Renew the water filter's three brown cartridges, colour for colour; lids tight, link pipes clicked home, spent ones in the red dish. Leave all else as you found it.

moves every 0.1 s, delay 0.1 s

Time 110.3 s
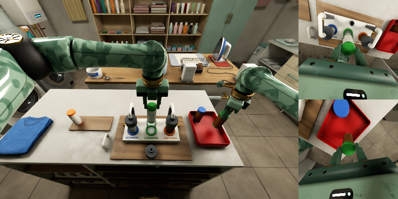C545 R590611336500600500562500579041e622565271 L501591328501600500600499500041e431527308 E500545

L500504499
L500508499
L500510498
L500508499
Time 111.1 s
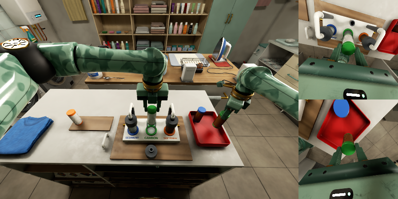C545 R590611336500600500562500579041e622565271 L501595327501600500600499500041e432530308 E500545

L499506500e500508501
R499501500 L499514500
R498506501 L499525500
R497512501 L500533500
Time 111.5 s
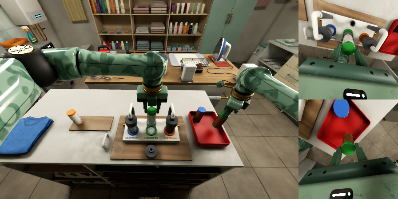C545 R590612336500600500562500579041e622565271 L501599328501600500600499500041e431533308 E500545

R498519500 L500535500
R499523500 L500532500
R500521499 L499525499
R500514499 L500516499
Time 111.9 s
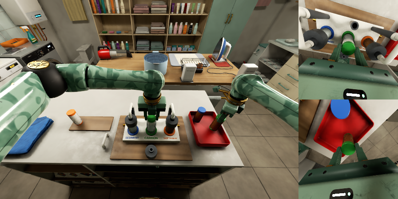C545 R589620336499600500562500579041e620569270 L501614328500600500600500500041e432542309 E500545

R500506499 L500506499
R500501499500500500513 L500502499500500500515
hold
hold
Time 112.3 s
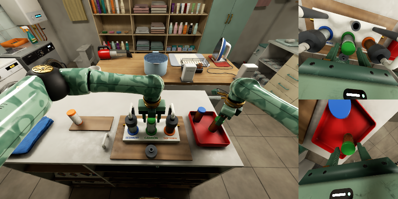C545 R589623336499600500562500579054e620571270 L501617328501600500600499500056e433545309 E500545

hold
R500498500 L500497499
R500491500 L500489500
R498482499 L499478500
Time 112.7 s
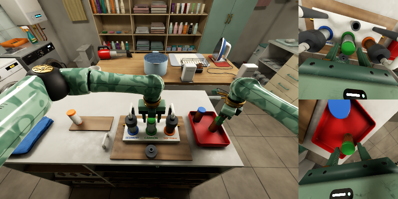C545 R589622336499600500562500579054e620570270 L501616328501600500600499500056e433545309 E500545

R493472497500499500500 L497463499
R485466495500497500503 L493452497500500500496
R470468489500493500500 L479457495
R455473484500490500500 L463472492500500500495
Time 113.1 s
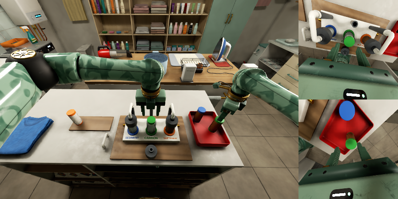C545 R585611335500600501559500581054e621566271 L498600327501600500600499500052e430535308 E500545

R446476480500488500500 L447487489
R444477480500487500505 L437495486500500500496e440500482
R444478479499486500500 L433499485499500501500
R444480479499486500500 L434501485499500501495
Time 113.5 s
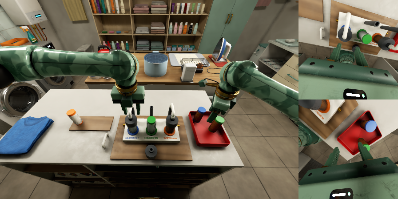C545 R563601326500600501544499590059e618562278 L477595322502600501600498500043e410530303 E500545

R443483479499487501500 L435502486
R443486479499487501503 L437504486499500501497
R442491478500486500500e462497531 L446513487
R442496478500486500500 L458526490
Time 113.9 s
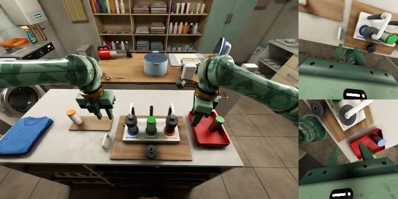C545 R540594317500600501526499597062e608558290 L451596316501600500600499500035e387532289 E500545

R443503478499487501500 L472542493
R446510480500487501503 L485552497
R449520481500488501500 L494559499
R454529482500489501500 L498559499
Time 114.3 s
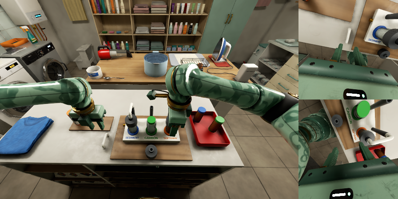C545 R517597308500600501507499600065e590559301 L441614314501600499600499499035e378542281 E500545

R461539485500491501500e463540496 L500547499
R469547487500493501500e470548487 L501531499
R480552491500495500500e480551479 L501515500
R489552494500497500500
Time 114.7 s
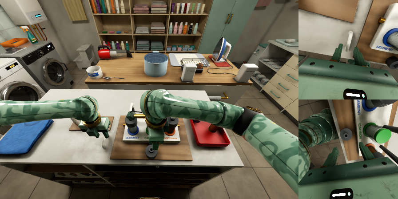C545 R502614302500600500495500600065e574573300 L441632314501600499600499499035e380552282 E500545

R495542497
R499529498501499501500
R501515500
R501505500 L500500499
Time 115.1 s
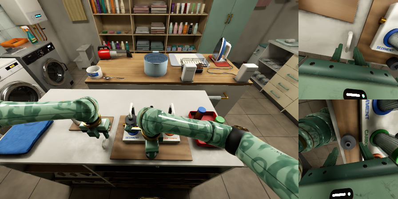C545 R500629301500600500492500600065e570588292 L441632314501600500600499499035e380552282 E500545

hold
hold
R501506499
R501514499
R501524499
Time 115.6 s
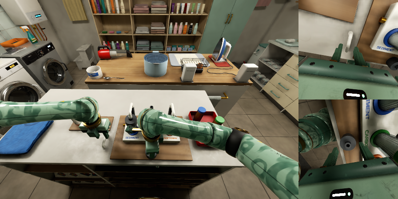C545 R500630301499600501492499600065e571590290 L441632314501600500600499499035e380553282 E500545

R500529499
R500526499e498517483
R500519499e498512487
Re499506493
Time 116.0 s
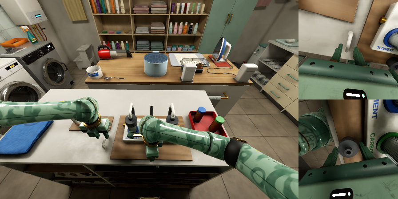C545 R500641301500600500493500600065e570597284 L441632314501600500600499499035e380553282 E500545

R500502499500500500460
R500500500500500500460
R500500500500500500460
R500500500500500500490
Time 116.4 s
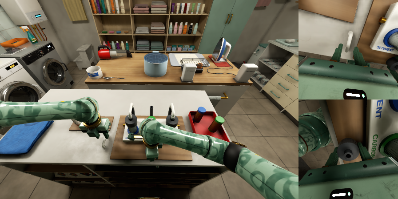C545 R500643301500600500493500600056e570598282 L441632314501600500600499499035e380553282 E500545

R500499500500500500490
R500492500500500500490
R500482500
R500465500
R500451500
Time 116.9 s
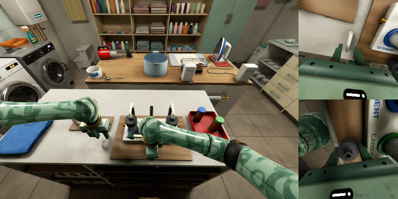C545 R500640301499600500493500600056e570597284 L441632314501600500600499499035e380553282 E500545

R500443501
R500441502
R500449509499497500500
R500459519499493500500e497470517
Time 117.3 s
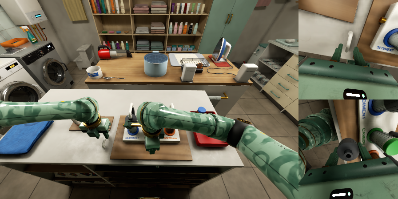C545 R500618301500600501492499600056e571580297 L441632314501600500600499499035e380553282 E500545

R500476535499488500500
R501490548500483500500
R501499550501482500500
R501502545501483500500
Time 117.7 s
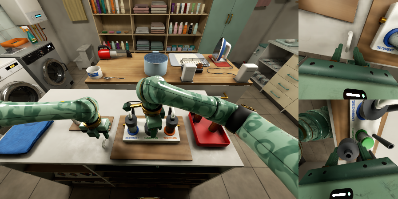C545 R500606315500600499476501597056e568573302 L441632314501600500600499499035e380553282 E500545

R501505529501486500500
R501507515501489500500
R500506505501494500500
hold
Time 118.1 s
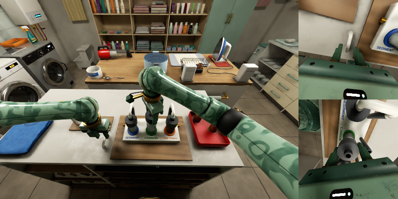C545 R500608328499600500456500590056e564576300 L441632314501600500600499499035e380552282 E500545

hold
hold
R500506499500495500500e496511494
R500513499500491500500e490523487
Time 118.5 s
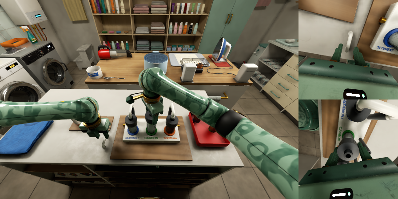C545 R500609328500600500454500589056e563577300 L441632314501600500600499499035e380553282 E500545

R500517499500493500500e487527483
R501515500e488523484
R500509499
R500503499501502499500
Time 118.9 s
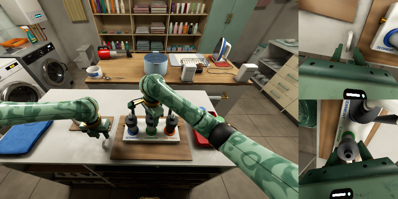C545 R500615329499600500447500585057e559587294 L441632314501600500600499499035e380553282 E500545

R500502500500516499500
R500502500500534500500e509490508
R500502500501549500500
R500502500501557500500
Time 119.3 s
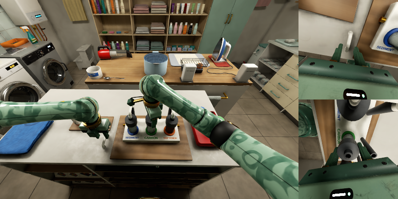C545 R500615329499600500477500597056e560585295 L441632314501600500600499499035e380553282 E500545

R500502500501561500500
R500502500501562500500
R500502500501562499500e506489506
R500501500501563499500
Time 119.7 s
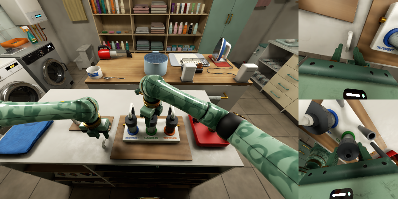C545 R500615328499600500559501581056e564579299 L441632314501600500600499499035e380553282 E500545

R500501501501563499500
R500501501501563499500e504488505
R500501501501562499500
R500501501501562499500
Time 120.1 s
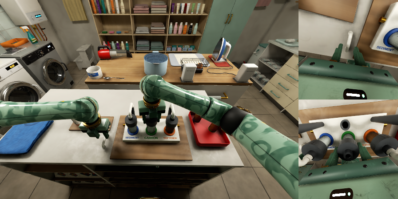C545 R500616328499600500600501504056e566574301 L441632314501600500600499499035e380553282 E500545

R500501501501562499500
R500501501501562499500e503488505
R500501501500562499500
R501501501500562499500
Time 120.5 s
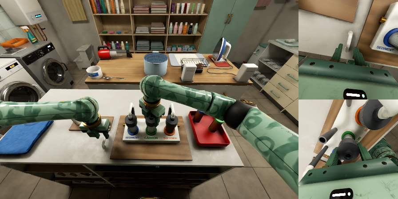C545 R500616328499600500565501424056e568569303 L441632314501600500600499499035e380552282 E500545

R501501501500562499500
R501501501500563499500e501488503
R500500501500563500500
R500500501500562500500
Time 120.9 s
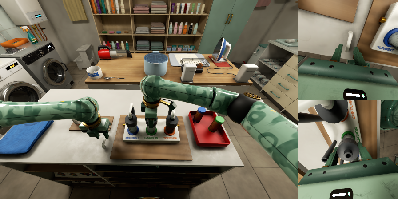C545 R500616328499600500481500402056e569564305 L441632314501600500600499499035e380553282 E500545

R500500501500561500500
R500500501501562500500
R500500501501562500500e500488503
R500500501500563500500
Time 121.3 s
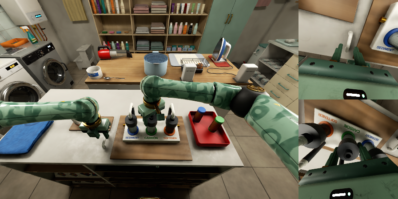C545 R500616328499600500412499452056e569558307 L441632314501600500600499499035e380553282 E500545

R500500501501563500500
R500500501501562500500
R500500501500562500500
R500500501501560500500
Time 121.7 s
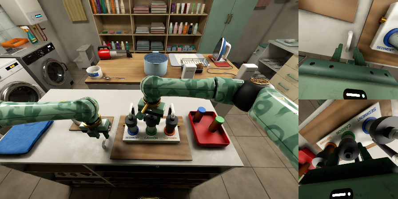C545 R500616328499600500408499540056e569553308 L441632314501600500600499499035e380553282 E500545

R500499501501553500500e499490502
R500499501500543500500e497482502
R500499501500526500500
R500499501501510500500e497488501
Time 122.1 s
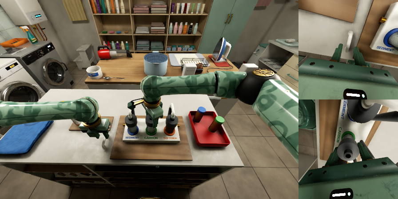C545 R500616328499600500456500590056e568547309 L441632314501600500600499499035e380553282 E500545

hold
hold
R500499501500500500512
hold
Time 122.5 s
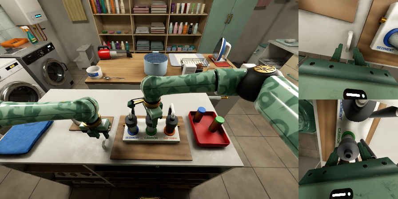C545 R500616328499600500459500591059e568544309 L441632314501600500600499499035e380553282 E500545

hold
hold
R500500500501497500500
R500500500501484500500
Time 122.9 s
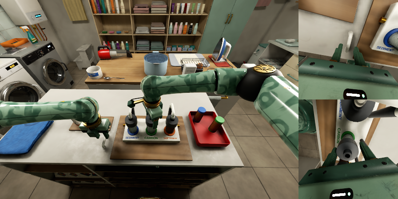C545 R500616328499600500459500591068e568544309 L441632314501600500600499499035e380553282 E500545

R500500499500468500500
R501500499500453500500
R501500500500445499500
R500499500500441499500
